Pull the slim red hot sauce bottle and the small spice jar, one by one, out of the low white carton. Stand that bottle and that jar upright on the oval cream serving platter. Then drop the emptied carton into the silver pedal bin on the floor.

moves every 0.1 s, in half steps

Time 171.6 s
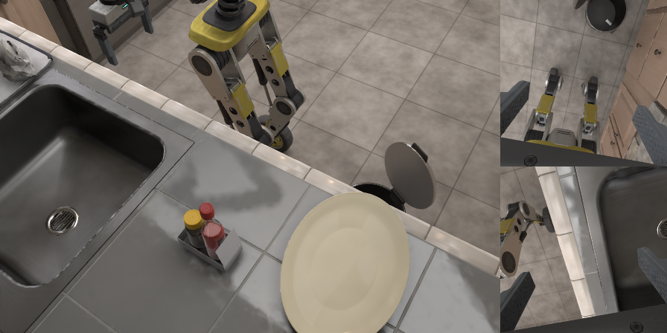C555 R418675458500600500445500417110e489623469 L556671510500600500445500417110e571632579

hold
R506502490497502498500
R514504473492504493495
R522506452485506486500
R532510433478510482496
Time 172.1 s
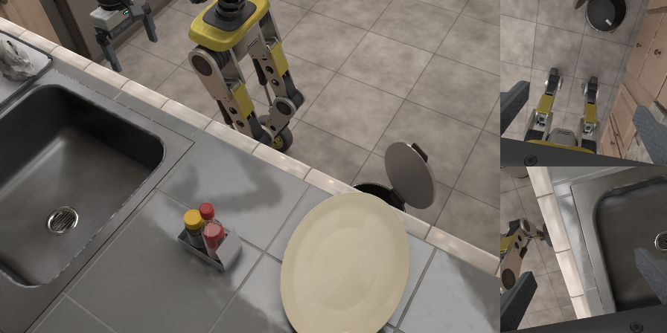C555 R422676451507599492441497419101e489623469 L556671510500600500445500417110e571632579

R539512421475512480500
R541510417473512479497
R539510416471512478500
R539510413472514476496e495494501
R539508413472514476500e495494501
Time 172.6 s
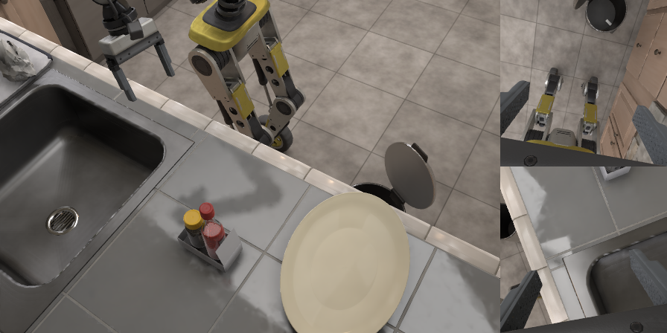C555 R433679427525591466431492428094e488623468 L556671510500600500445500417110e571632579

R540508415471512478497e496498500
R539508416471512478500
R538508415473514479496
R538508415473514479500
R538506415471512478496
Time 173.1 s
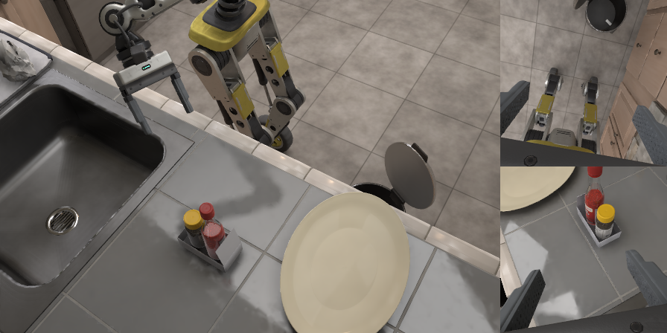C555 R444681404537572441421491439083e487623467 L556671510500600500445500417110e571632579

R537506417471512478500
R537506417472514476497
R535506416472514476500
R534506418473514479496
R533506419473514479500
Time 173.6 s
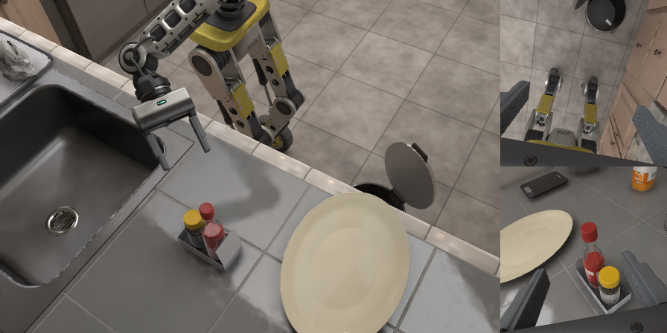C555 R455683381542545421413496451076e485626463 L556671510500600500445500417110e571632579

R533506422473512479500
R528504435477510484500
R518504455484508488500
R508502475
R502500489497502498500
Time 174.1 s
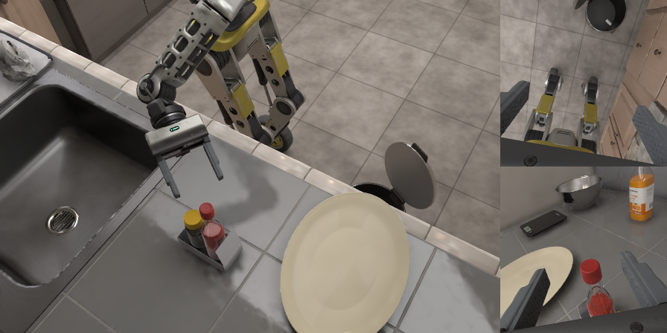C555 R461684368541528413409500458076e484631458 L556671510500600500445500417110e571632579

R501500498
hold
R500500500500500500497
R502508492500500500497
R506522483
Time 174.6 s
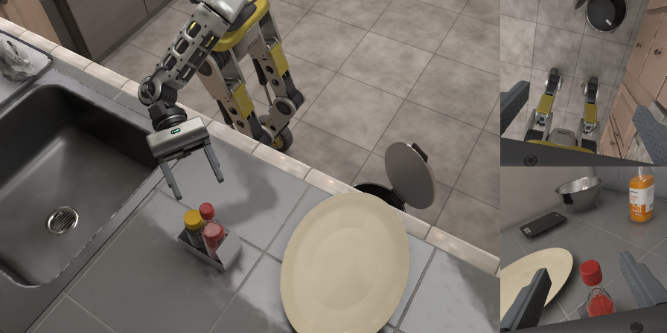C555 R461685367541527413409500458073e484632457 L556671510500600500445500417110e571632579

R509538473
R514546466499500502496
R516550463
R516552463
R511546467
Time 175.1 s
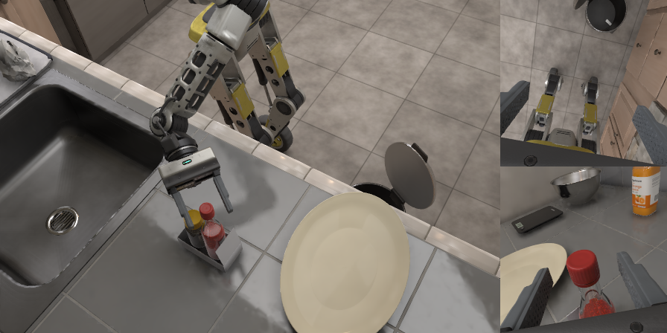C555 R465698358540527413409500458069e483641451 L556671510500600500445500417110e571632579

R509536473
R508522484
R503508495502500501497
R500500500502500501497
R500498500500500500500
